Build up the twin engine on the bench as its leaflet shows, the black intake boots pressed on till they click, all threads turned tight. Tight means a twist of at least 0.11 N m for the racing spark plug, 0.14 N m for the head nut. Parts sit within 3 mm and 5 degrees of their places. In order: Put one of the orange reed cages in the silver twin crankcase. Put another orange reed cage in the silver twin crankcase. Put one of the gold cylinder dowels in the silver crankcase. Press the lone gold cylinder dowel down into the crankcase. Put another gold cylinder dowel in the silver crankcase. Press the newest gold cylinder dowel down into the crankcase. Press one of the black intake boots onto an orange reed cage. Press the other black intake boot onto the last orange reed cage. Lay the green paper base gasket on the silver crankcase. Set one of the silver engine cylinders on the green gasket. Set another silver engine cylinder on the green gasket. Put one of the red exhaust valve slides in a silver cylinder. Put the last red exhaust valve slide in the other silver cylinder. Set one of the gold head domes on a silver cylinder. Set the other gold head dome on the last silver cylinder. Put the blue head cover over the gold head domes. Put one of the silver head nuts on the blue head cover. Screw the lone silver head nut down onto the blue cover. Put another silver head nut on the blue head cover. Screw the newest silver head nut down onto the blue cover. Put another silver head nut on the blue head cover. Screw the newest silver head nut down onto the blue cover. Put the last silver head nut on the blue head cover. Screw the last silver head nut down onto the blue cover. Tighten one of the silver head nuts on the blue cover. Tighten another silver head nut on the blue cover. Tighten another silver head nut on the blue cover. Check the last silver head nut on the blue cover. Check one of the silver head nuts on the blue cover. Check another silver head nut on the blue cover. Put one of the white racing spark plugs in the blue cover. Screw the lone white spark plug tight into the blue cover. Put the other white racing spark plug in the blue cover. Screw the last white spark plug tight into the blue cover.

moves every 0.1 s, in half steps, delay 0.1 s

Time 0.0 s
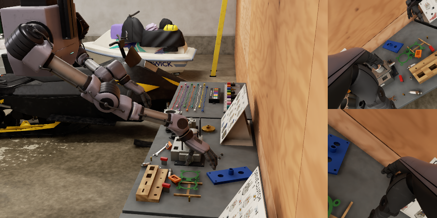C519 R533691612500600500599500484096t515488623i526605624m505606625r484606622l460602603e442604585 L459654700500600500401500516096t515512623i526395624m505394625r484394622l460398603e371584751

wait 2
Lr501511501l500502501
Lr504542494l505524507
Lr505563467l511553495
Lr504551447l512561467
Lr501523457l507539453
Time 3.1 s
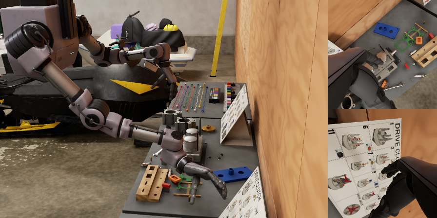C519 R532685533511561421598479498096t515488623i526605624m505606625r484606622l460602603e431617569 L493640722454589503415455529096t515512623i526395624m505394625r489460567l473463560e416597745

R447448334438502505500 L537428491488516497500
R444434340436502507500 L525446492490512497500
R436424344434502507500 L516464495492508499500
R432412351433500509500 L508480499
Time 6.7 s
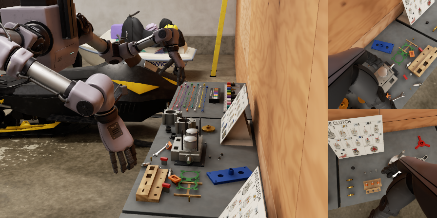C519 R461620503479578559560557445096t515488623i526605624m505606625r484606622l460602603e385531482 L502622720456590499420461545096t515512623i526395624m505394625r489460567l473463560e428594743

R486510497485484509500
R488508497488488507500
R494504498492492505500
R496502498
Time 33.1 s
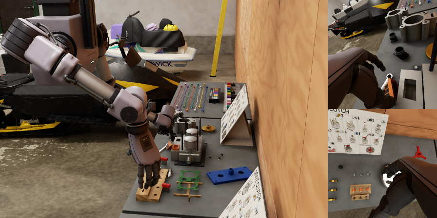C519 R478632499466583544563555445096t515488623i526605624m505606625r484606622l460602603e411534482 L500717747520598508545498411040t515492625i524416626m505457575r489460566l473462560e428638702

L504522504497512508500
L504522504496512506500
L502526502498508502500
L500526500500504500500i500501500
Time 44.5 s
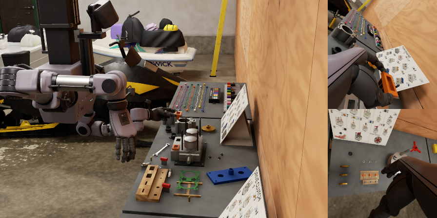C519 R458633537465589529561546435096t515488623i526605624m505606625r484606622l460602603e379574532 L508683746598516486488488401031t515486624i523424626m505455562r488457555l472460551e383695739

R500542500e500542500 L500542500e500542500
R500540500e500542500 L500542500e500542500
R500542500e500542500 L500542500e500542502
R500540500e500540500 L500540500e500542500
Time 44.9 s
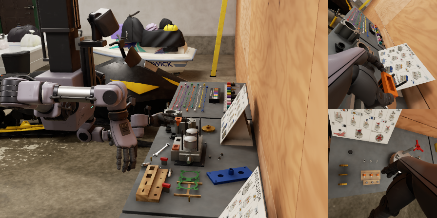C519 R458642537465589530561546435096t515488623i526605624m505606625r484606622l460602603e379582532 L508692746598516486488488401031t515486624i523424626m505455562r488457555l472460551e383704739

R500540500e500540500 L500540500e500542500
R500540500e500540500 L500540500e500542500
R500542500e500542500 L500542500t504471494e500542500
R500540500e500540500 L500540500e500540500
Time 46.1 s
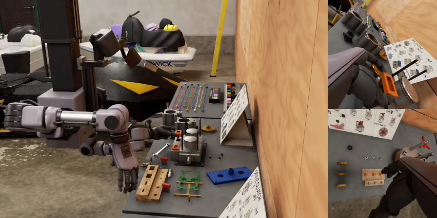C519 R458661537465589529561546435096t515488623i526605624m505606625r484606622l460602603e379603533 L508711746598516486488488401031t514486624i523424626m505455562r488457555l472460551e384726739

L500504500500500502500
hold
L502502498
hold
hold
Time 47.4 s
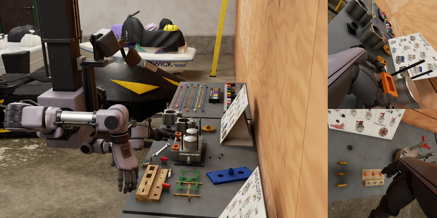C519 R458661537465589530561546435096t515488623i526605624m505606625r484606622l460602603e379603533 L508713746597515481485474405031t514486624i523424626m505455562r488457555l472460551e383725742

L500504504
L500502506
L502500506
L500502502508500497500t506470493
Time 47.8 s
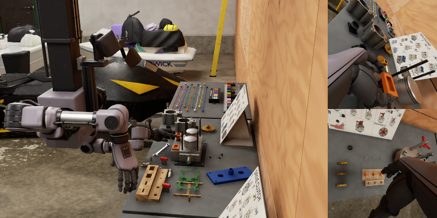C519 R458661537465589530561546435096t515488623i526605624m505606625r484606622l460602603e379603533 L508714747597515481485473405031t514486624i523424625m505455562r488457555l472460551e383724744

L500504498514500497500
L500504494518500497500
L500504494518500497500
L500506496512500499500
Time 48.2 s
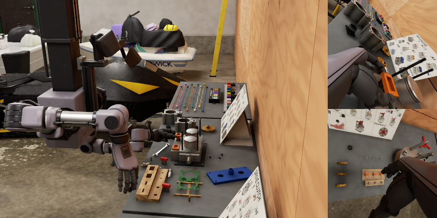C519 R458661537465589529561546435096t515488623i526605624m505606625r484606622l460602603e379603533 L508715747597515482485482403032t515487624i523425626m505455562r488457555l472460551e382724743

L500508498
L500506498
hold
hold
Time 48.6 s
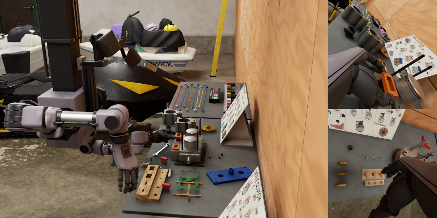C519 R458661537465589529561546435096t515488623i526605624m505606625r484606622l460602603e379603533 L508716746597516483485487402032t515487624i523425626m505455562r488457555l472460551e382724742

hold
L500508500
L500516500t503477496i498522494
L500520500t501492499i499508499
L500518500t500501500i500499500
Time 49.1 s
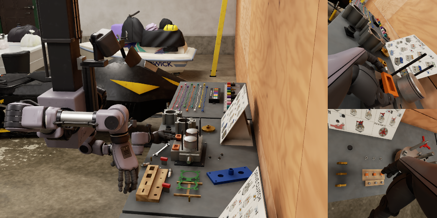C519 R458661537465589529561546435096t515488623i526605624m505606625r484606622l460602603e379603533 L508718746597515483485487402032t515487624i523424626m505455562r488457555l472460551e381724742

L500512500
hold
Lt501500500i500499500
Lt501502500i500498500
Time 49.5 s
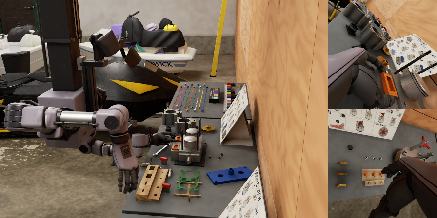C519 R458661537465589529561546435096t515488623i526605624m505606625r484606622l460602603e379603533 L508720746597515483485487402035t515489624i523422626m505455562r488457555l472460551e381724742

Lt501505500i501494500m500501503r500501503l500501502
Lt500505500i501493500m500502507r500503506l500501504
Lt500502500i501495500m500502507r500502507l500501504
L500498500i500499500m500501507r500502506l500501505
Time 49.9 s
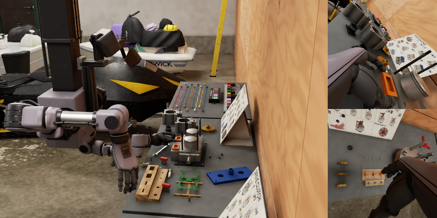C519 R458661537465589529561546435096t515488623i526605624m505606625r484606622l460602603e379603533 L508720746597516483485487402041t515493624i524417626m505456565r488458558l472461553e381724742

L500484500t500499500m500500505r500500505l500501504
L500468500t500498500i500502500m500500504r500500504l500501504
L500464500t500495500i500505500l500501502
L500470500t499492500i499508500
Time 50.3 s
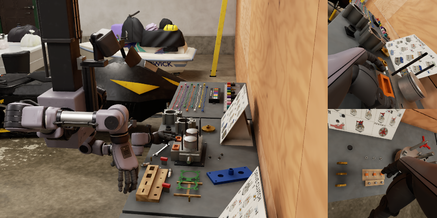C519 R458661537465589530561546435096t515488623i526605624m505606625r484606622l460602603e379603533 L508717746597516483485487402041t515492624i524416626m505457573r489460565l473462559e381724742

L500482500t499490500i499510500
Lt500490500i499511500
Lt500492500i499511500
Lt500492500i499505500
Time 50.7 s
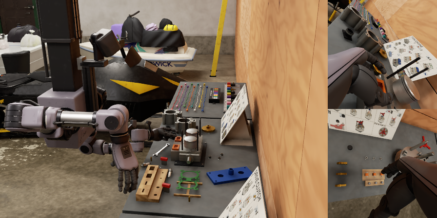C519 R458661537465589530561546435096t515488623i526605624m505606625r484606622l460602603e379603533 L508713746597516483485487402025t515482624i523427626m505457574r489460566l473462559e382725742

Lt500491500i500505500
Lt500497499i499506498r500500499
Lt500501500i500501500r500501500
R500494500 L500494500t500499500i500501500
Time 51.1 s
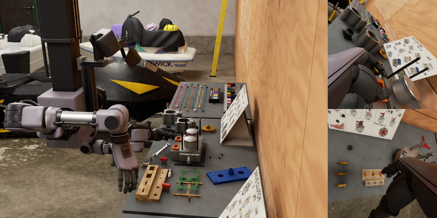C519 R458661537465589530561546435096t515488623i526605624m505606625r484606622l460602603e379603533 L508713746597516483485487402012t515473624i522435625m505457574r489460566l473462559e382725742

R500486500e500486500 L500488500t501495499i500503499e500486500
R502480500e500478500 L500480500t502483496i499515495m500500498r500500497l500500498e498476500
R502474500e502472498 L500472500t500499500i500499500m500499500r500499500l500500501e498468500
R500466500e500466500 L500466500t500498500i500501500r500499500l500499500e500464500
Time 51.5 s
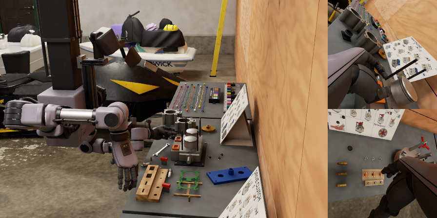C519 R458658537465589529561546435096t515488623i526605624m505606625r484606622l460602603e379601533 L508710746597515483485487402004t516468623i522441624m505457574r489460566l473462559e382722742

R500458500e500460500 L500458500t499507502i501491503l500500501e500458500
R500454500e500454502 L500454500m500500501e500458500
R500448500e500452504 L500448500e502460500
R500448500e500452504 L500448500e502460500
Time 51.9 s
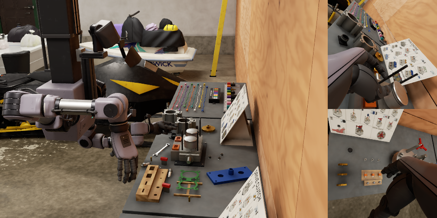C519 R458649537465589529561546435096t515488623i526605624m505606625r484606622l460602603e379590533 L508700746597516483485487402009t515470624i522436625m505456574r489460566l473462560e383712742

R500456500e500458500 L500456500e500458500
R500462500e500460498 L500462500e500458500
R500462500e500460498 L500462500e500458500
R500458500e500460500 L500458500e500458500
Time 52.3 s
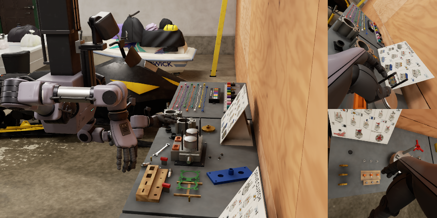C519 R458640537465589530561546435096t515488623i526605624m505606625r484606622l460602603e379583534 L508692746597516483485487402010t515471624i522436626m505456574r489460566l473462560e383705742

R500456500e500458500 L500456500e500458500
R500458500e500458500 L500458500e500458500
R500458500e500458500 L500458500e500458500
R500458500e500458500 L500458500e500458500
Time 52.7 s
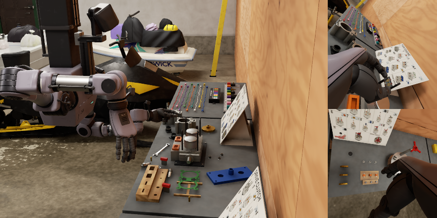C519 R458631537465589530561546435096t515488623i526605624m505606625r484606622l460602603e379574534 L508683746597516483485487402010t515471624i522436626m505456574r489460566l473462560e383696742

R500456498e500458500 L500456500e500458500
R500460498e500460500 L500460500e500458500
R500460500e500458500 L500460500e500458500
R500462502e500460500 L500462500e500460500
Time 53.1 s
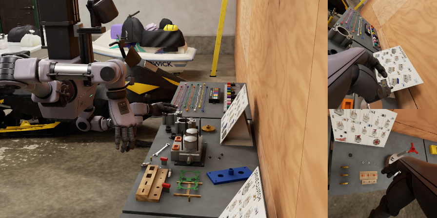C519 R458622537465589529561546435096t515488623i526605624m505606625r484606622l460602603e379564534 L508673746597515483485487402010t515471624i522436626m505456574r489460566l473462560e383687742

R500460500e500460500 L500460500e500458500
R500456500e500458500 L500456500e500458500
R500456500e500456500 L500456500e500458500
R500458500e500458500 L500460500e500458500
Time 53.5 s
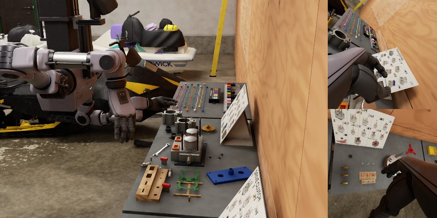C519 R458613537465589530561546435096t515488623i526605624m505606625r484606622l460602603e379556534 L508665746597516483485487402010t515471624i522436626m505456574r489460566l473462560e383678742

R500458500e500458500 L500458500e500458500
R500460500e500460500 L500460500e500458500
R500458500e500458500 L500456500e500458500
R500462500e500460500 L500462500e500458500
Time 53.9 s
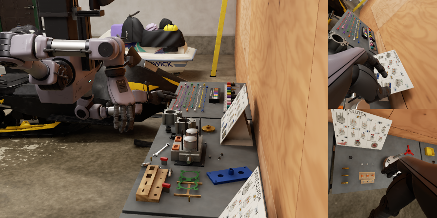C519 R458604537465589529561546435096t515488623i526605624m505606625r484606622l460602603e379547534 L508656746597515483485487402010t515471624i522436626m505456574r489460566l473462560e383669742

R500458500e500458500 L500458500e500456500
R500456500e500458500 L500458500e500458500
R500456500e500456500 L500454500e500458500
R500458500e500458500 L500458500e500458500
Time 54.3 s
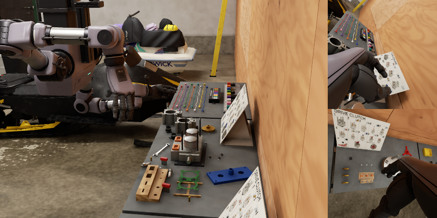C519 R458595537465589530561546435096t515488623i526605624m505606625r484606622l460602603e379538534 L508647746597516483485487402010t515471624i522436626m505456574r489460566l473462560e383660742

R500458500e500458500 L500458500e500458500
R500460500e500460500 L500460500e500458500
R500460500e500460500 L500460500e500458500
R500460500e500460500 L500460500e500458500
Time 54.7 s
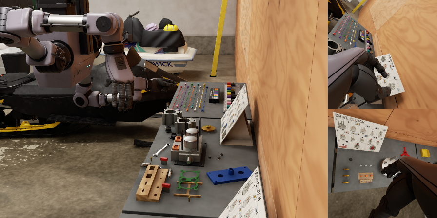C519 R458585537465589529561546435096t515488623i526605624m505606625r484606622l460602603e379527533 L508637746597516483485487402010t515471624i522436626m505456574r489460566l473462560e383649742

R500458500e500458500 L500458500e500458500
R500462500e500460498 L500462500e498458500
R500468500e500464496 L500468500e496456500
R500478500e500474496 L500476500e496466500
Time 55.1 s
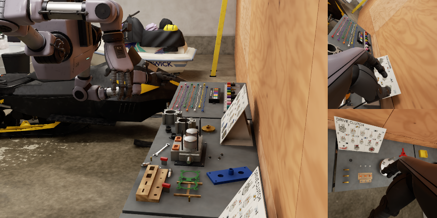C519 R458577537465589529561546435096t515488623i526605624m505606625r484606622l460602603e379520533 L508629746597516483485487402010t515471624i522436626m505456574r489460566l473462560e383642742

R500484500e500482498 L500482500e498480500
R500492500 Le500492500
hold
R500498500
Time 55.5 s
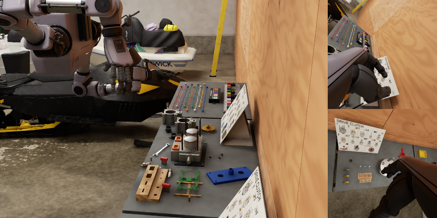C519 R458574537465589530561546435096t515488623i526605624m505606625r484606622l460602603e379516533 L508626746597516483485487402010t515471624i522436626m505456574r489460566l473462560e382637742

hold
hold
L500500500500502502500
L496508498503514514500
L492520495510530527500
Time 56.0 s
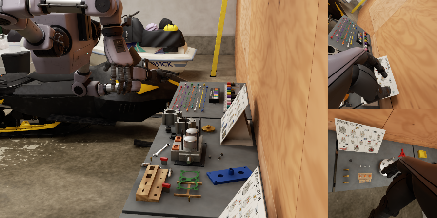C519 R458574537465589529561546435096t515488623i526605624m505606625r484606622l460602603e379516533 L508626746597517481484487402010t515471624i522436626m505456574r489460566l473462560e382637742

L489530491517546539500
L489538487524558546500
L489542485530564548500
L489548483536566545500
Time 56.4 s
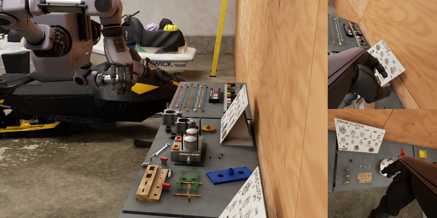C519 R458574537465589530561546435096t515488623i526605624m505606625r484606622l460602603e379516533 L505634742575548455453491412010t515471624i522436626m505456574r489460566l473462560e381628762

L488550481537566539500
L486550477541568535500
L486550477542568527500
L486552473542566519500
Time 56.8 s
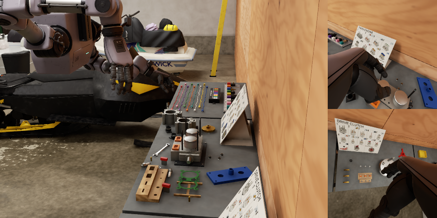C519 R458574537465589530561546435096t515488623i526605624m505606625r484606622l460602603e379516533 L501646738533578446419495442010t515471624i522436626m505456574r489460566l473462560e389611784

L486554473543566513500
L484554471541566509500
L482556471540568503500
L480560471538568497500
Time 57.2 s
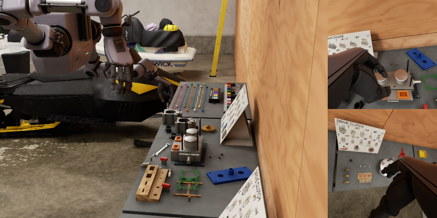C519 R458574537465589529561546435096t515488623i526605624m505606625r484606622l460602603e379516533 L497658733503593464401498486010t515471624i522436626m505456574r489460566l473462560e393620777

L478562470533566491500
L476564470531566490500
L473568468529566486500
L474568470525566484500
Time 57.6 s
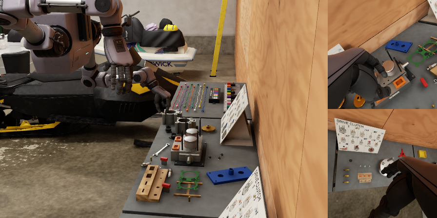C519 R458574537465589529561546435096t515488623i526605624m505606625r484606622l460602603e379516533 L491672727498599488406502534010t515471624i522436626m505456574r489460566l473462560e392631762

L472570470521566482500
L474568472516564479500
L472568474512564477500
L472566476510564479500
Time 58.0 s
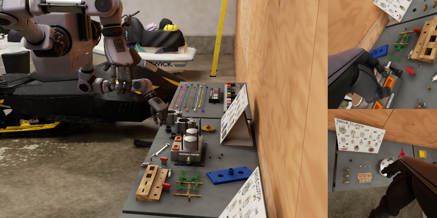C519 R458574537465589529561546435096t515488623i526605624m505606625r484606622l460602603e379516533 L486687721510600501433506574010t515471624i522436626m505456574r489460566l473462560e388635752

L472566476506564479500
L472568474502564478500
L472568478498564478500
L474566478496564478500
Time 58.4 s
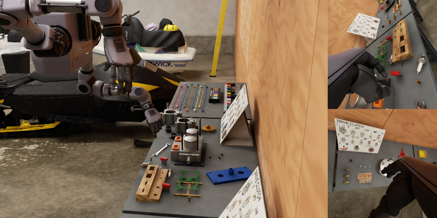C519 R458574537465589529561546435096t515488623i526605624m505606625r484606622l460602603e379516533 L480702716525597496475510596010t515471624i522436626m505456574r489460566l473462560e387636749

L476564480494562480500
L479558482493556485500
L481550485493548487500
L487534489495534490500
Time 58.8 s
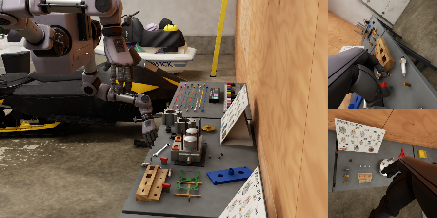C519 R458574537465589529561546435096t515488623i526605624m505606625r484606622l460602603e379516533 L476715711533592479519515597010t515471624i522436626m505456574r489460566l473462560e394638747

L492520495498520496500
hold
hold
L500500500500500500500
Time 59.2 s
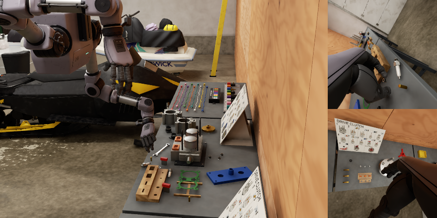C519 R458574537465589529561546435096t515488623i526605624m505606625r484606622l460602603e379516533 L474718709533591474531516594010t515471624i522436626m505456574r489460566l473462560e399639745

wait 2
L502516500
L502532498
L502538498
L498536500t500499500i500501500
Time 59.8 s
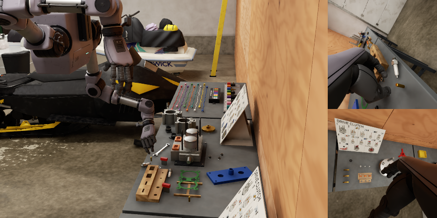C519 R458574537465589529561546435096t515488623i526605624m505606625r484606622l460602603e379516533 L475722709533591474531516594010t515471624i522436626m505456574r489460566l473462560e401639743

L500534502t500495500i500505500
L500530500
L500518500i500505500
Lt500496500i500505500
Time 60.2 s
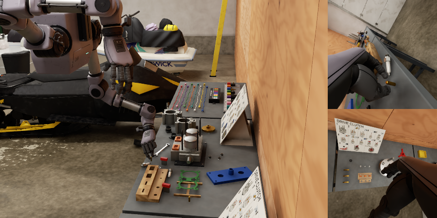C519 R458574537465589529561546435096t515488623i526605624m505606625r484606622l460602603e379516533 L475729709533591473531516594005t515468624i522439626m505456574r489460566l473462560e405640741

Li500505500
Lt500496500i500505500
Lt500496500i500506500
Lt500499500i500503499
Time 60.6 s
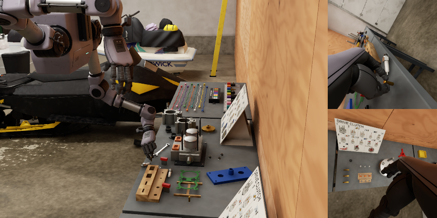C519 R458574537465589529561546435096t515488623i526605624m505606625r484606622l460602603e379516533 L474730709533591474531516594000t515464624i521444626m505456574r489460566l473462560e406640740

Lt501495498i500507497m500500498r500500499l500500499
Lt501490496i499510495m500500497r500500497l500500497
Lt502488496m500500497
Lt502488496i499511495m500500497r500500497
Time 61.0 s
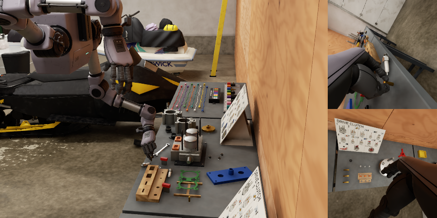C519 R458574537465589529561546435096t515488623i526605624m505606625r484606622l460602603e379516533 L474730709533591474531516594000t514464624i521446625m505456573r489460565l473462558e406640740

L500496500i499511496m500500497r500500497l500500498
L500480500t503493498i499507497m500500497l500500498
L500464500t503496499i499504499m500500497r500500497l500500498
L500460500m500500497r500499498l500499498
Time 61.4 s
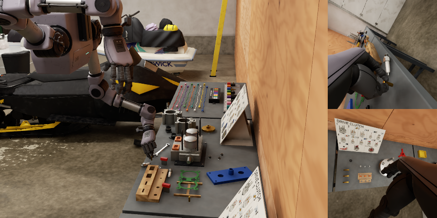C519 R458574537465589529561546435096t515488623i526605624m505606625r484606622l460602603e379516533 L474728709533591474531516594000t513463624i521446625m505456569r489459561l473462556e404640741

L500464500
L500480500
hold
hold
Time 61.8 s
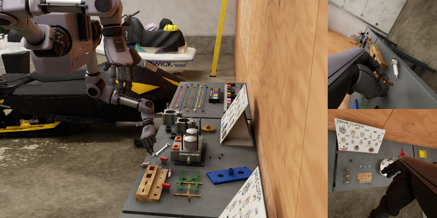C519 R458574537465589530561546435096t515488623i526605624m505606625r484606622l460602603e379516533 L474721709533591474531516594000t515463624i521445626m505456566r488459559l473461554e400639744

B501500500
B508506501
B519516502
B529526503
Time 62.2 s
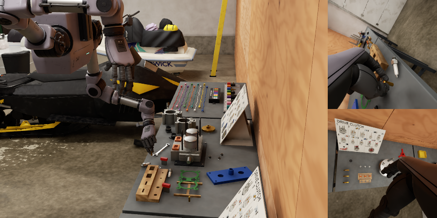C519 R460574538465589529561546435096t515488623i526605624m505606625r484606622l460602603e380516533 L476721710532591474531516594000t515463624i521445626m505456566r488459559l473461554e401639744

B532528503
B527524502
B515513501
hold
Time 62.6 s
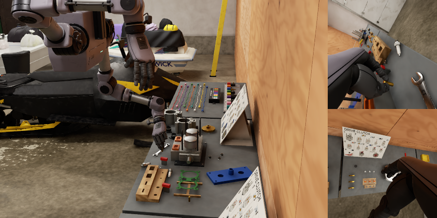C519 R475574548465589529561546436096t515488623i526605624m505606625r484606622l460602603e395516542 L491721720533591474531516594000t515463624i521445626m505456566r488459559l473461554e415639753

hold
L498500498
hold
hold
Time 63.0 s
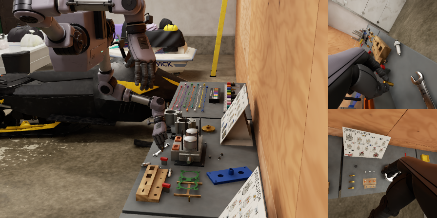C519 R475574548464589529561546436096t515488623i526605624m505606625r484606622l460602603e396516542 L490721719533591474530516594000t515463624i521445626m505456566r488459559l473461554e416639753

L514478503500502500500
L533454508500504500500
L559436514500508500500
L577432516500510500500
